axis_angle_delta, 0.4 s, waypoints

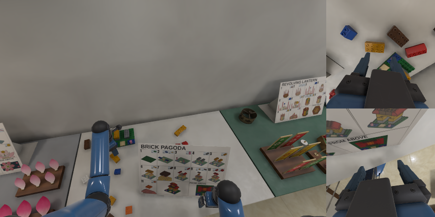R 231 -221 79, 0 0 -100, -3 -100 0, 94. L 508 299 65, 1 0 -100, 74 67 1, 60. Base. Camera 109 0 852, 68 0 -73, 0 -100 0

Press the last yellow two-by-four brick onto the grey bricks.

right position: 0.1 0.0 0.0
left position: -2.6 -0.4 -1.0; rotation: -0.01 0.13 0.99 6.0
base: 0.0 0.0 0.0
